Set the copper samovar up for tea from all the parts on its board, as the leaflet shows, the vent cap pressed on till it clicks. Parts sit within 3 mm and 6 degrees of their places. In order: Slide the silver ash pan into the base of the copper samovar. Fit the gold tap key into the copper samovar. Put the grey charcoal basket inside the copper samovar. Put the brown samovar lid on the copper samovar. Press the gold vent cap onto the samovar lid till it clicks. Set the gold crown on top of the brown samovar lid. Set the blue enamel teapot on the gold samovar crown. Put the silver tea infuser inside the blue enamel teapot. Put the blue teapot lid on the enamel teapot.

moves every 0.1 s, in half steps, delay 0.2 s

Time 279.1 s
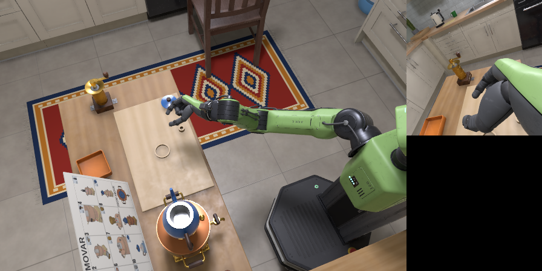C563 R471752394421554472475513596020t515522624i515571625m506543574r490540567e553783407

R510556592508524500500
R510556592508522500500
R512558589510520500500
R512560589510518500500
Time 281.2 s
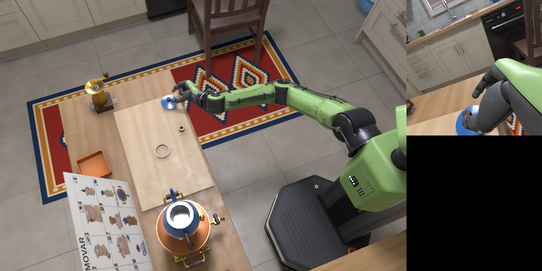C563 R467797444418557499498499600020t515522624i515571625m506543574r490540567e578783437

R490514500
hold
R500500498500500500500
Rt500504500i500497500
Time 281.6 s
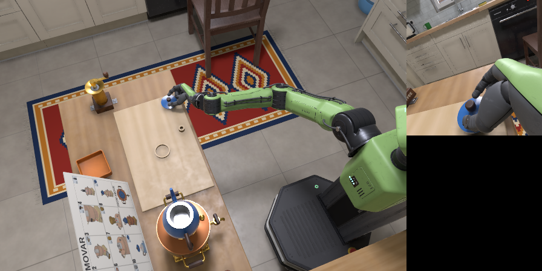C563 R463803444418557493491500600020t515522624i515571625m506543574r490540567e577785434

Rt500505500
Ri500496500
Rt500504500i500497500
Rt500504500i500497500
Ri500497500
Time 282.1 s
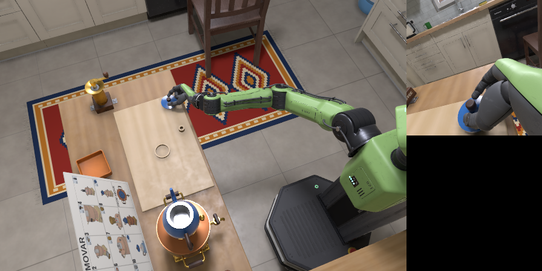C563 R463803444418557493491500600015t515526624i515569625m506543574r490540567e577786434

Rt500504500i500496500
hold
Rt500503500i500496500
Rt500504500i500496500
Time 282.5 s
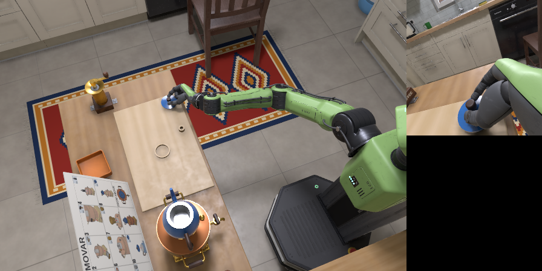C563 R463803444418557493491500600009t515530624i515566625m506543574r490540567e577786434

Ri500498500
Rt500503499i500497499r500500499
Rt501509497i502490497m500500498r500500497
Rt502516494i503484494m500500497
Rt502516494i503483494m500500497r500500497
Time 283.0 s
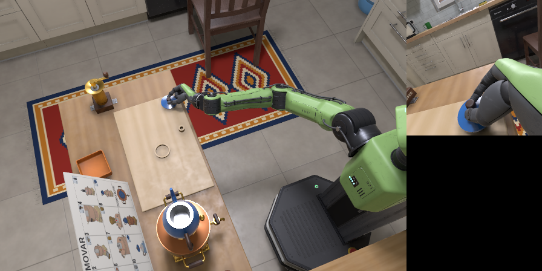C563 R463803444418557493491500600004t515533624i515562625m506543574r490540566e577786434

Rt501517494i502483494m500500497r500500497
Rm500500497r500500497
Rm500500497r500500497
R500496500t502516494m500500497r500500497
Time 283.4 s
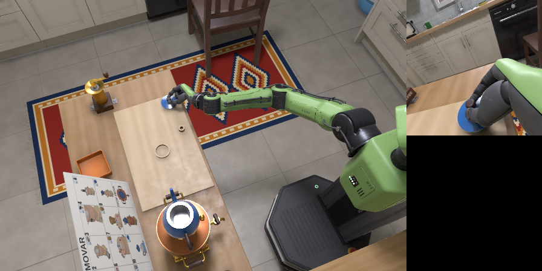C563 R463803444418557493491500600003t515534624i516561625m506543571r490540562e577786434

R500488500500502500500
R500476500500504500500m500500497r500501497
R500470498500504500500
R502470498502504500500m500500497
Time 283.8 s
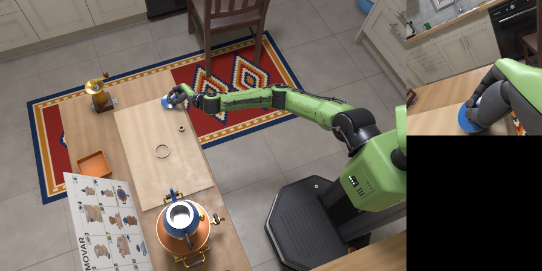C563 R463802444418557493492500600003t515534624i515561625m506543567r490540559e576785434

R502480500t502516495m500501498r500501499
R500490500500502500500
R500498500
hold
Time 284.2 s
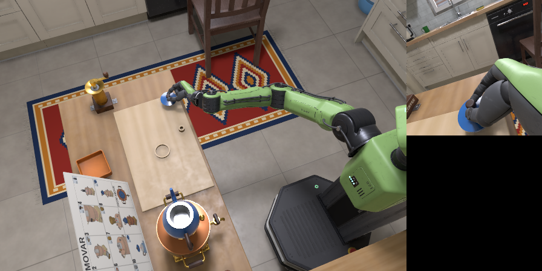C563 R463797444418557496495499600003t515534624i515561625m507544564r490542556e575784434

hold
hold
R495490485500498500500
R488480468498494500500
R479464447498490500500
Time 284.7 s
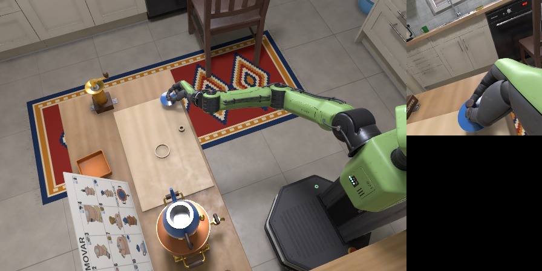C563 R463797444418557496495500600003t515534624i515561625m507544564r490542556e575784434

R475452434498488500500
R472444422498484500500
R473440416498482500500
R477436413500482500500
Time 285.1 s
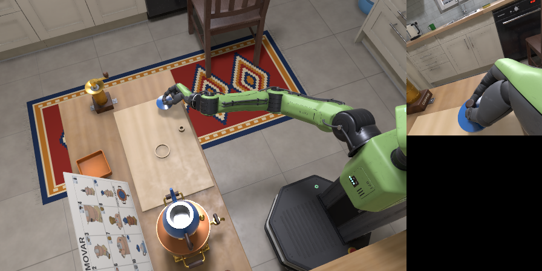C563 R459790434418557491489501599003t515534624i515561625m507544564r490542556e570785428

R479434414500482500500
R483434414498482502500
R485434413498480502500
R489432413500480500500
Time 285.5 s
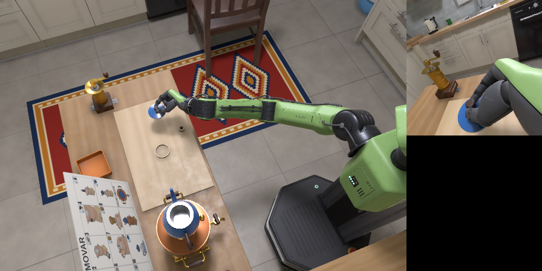C563 R454777416420557480477501597003t515534624i515561625m507544564r490542556e561786418

R491432412500480500500
R495432411500480500500
R499432413500480500500
R503432412500478500500
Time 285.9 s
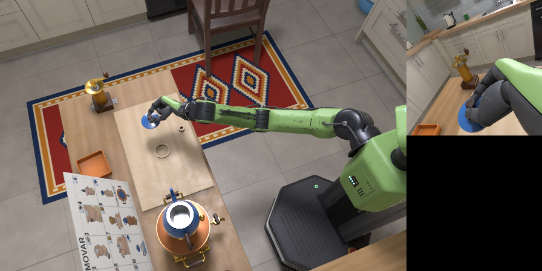C563 R451763398424557469464501593003t515534624i515561625m507544564r490542556e553784406

R505432411500478502500
R509434413500478502500
R513434412498478500500
R516434413498478500500
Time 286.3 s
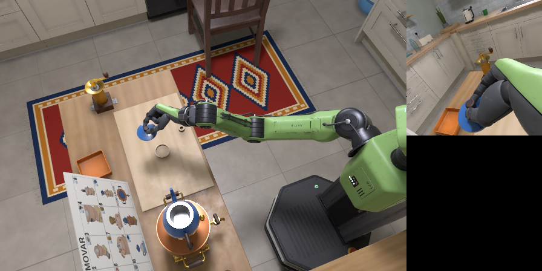C563 R452749379429557458450501587003t515534624i515561625m507544564r490542556e545779393

R519434411498478502500
R523438412500478502500
R527438411500478502500
R532440412500478502500
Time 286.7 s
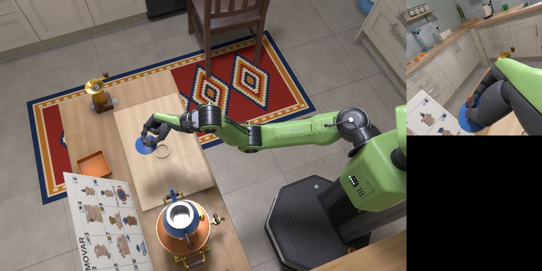C563 R455736361436556448437501578003t515534624i515561625m507544564r490542556e540772380

R534442412500478502500
R537444411500476502500
R539446411499476504500
R545450410499476504500t503517494m500501499r500501500
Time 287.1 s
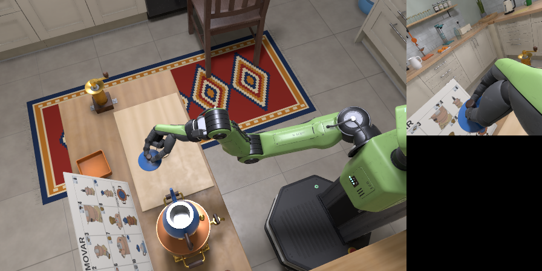C563 R462723342444555438426500567003t515534624i515561625m507544564r490542556e538764367

R548456411501476504500
R552464410501476504500
R554472410501474506500
R554488412500476508500
